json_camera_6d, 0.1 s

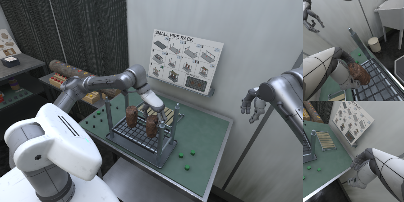R 363 52 638, -5 80 59, 6 -59 80, 35, tips 14 25 134, 26 77 136, 6 76 135, -11 43 71. L 6 95 804, -4 81 59, -86 -33 39, 51, tips 13 -16 134, 26 -83 135, 7 -83 135, -12 -46 60. Base. Camera 745, 4 -80 -60
{"right": {"position": [0.363, 0.052, 0.638], "rotation": [-0.997, -0.076, 0.023, 0.064, -0.590, 0.805], "gripper": 0.035, "thumb": [0.014, 0.025, 0.134], "index": [0.026, 0.077, 0.136], "middle": [0.006, 0.076, 0.135], "ring": [-0.011, 0.043, 0.071]}, "left": {"position": [0.006, 0.095, 0.804], "rotation": [-0.513, 0.491, -0.704, -0.858, -0.331, 0.393], "gripper": 0.051, "thumb": [0.013, -0.016, 0.134], "index": [0.026, -0.083, 0.135], "middle": [0.007, -0.083, 0.135], "ring": [-0.012, -0.046, 0.060]}, "base": [0.000, 0.000, 0.000]}

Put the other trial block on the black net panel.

{"right": {"position": [0.363, 0.052, 0.638], "rotation": [-0.997, -0.075, 0.024, 0.064, -0.590, 0.805], "gripper": 0.035, "thumb": [0.014, 0.025, 0.134], "index": [0.026, 0.077, 0.136], "middle": [0.006, 0.076, 0.135], "ring": [-0.011, 0.043, 0.071]}, "left": {"position": [0.005, 0.095, 0.805], "rotation": [-0.512, 0.491, -0.705, -0.858, -0.332, 0.393], "gripper": 0.052, "thumb": [0.013, -0.015, 0.134], "index": [0.026, -0.084, 0.136], "middle": [0.007, -0.084, 0.135], "ring": [-0.012, -0.046, 0.060]}, "base": [0.000, 0.000, 0.000]}
